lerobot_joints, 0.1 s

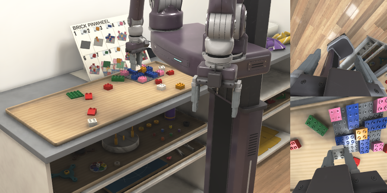R joints 97 42 49 69 1 20 -28, 15 -579 90, 0 0 -100, -93 -35 0, 30. L joints 50 1 25 143 1 11 -6, 185 336 281, 1 1 -100, 71 -71 0, 94. Torso joints 833. Base. Camera 756 1133 742, -38 -83 -40, -91 42 -1
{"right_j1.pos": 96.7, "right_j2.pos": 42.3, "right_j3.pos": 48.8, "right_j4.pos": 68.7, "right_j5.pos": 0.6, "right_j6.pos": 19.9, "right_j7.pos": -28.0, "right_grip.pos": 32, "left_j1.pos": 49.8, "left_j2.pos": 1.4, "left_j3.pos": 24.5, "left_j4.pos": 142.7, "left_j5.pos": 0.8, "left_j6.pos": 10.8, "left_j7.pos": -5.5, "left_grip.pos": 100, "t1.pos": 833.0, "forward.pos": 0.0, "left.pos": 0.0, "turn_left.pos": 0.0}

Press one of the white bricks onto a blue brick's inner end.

{"right_j1.pos": 96.3, "right_j2.pos": 42.1, "right_j3.pos": 49.0, "right_j4.pos": 68.9, "right_j5.pos": 0.2, "right_j6.pos": 19.7, "right_j7.pos": -27.3, "right_grip.pos": 0, "left_j1.pos": 49.3, "left_j2.pos": 1.9, "left_j3.pos": 24.5, "left_j4.pos": 142.2, "left_j5.pos": 0.4, "left_j6.pos": 10.9, "left_j7.pos": -4.6, "left_grip.pos": 100, "t1.pos": 833.0, "forward.pos": -45.3, "left.pos": -15.3, "turn_left.pos": 0.0}
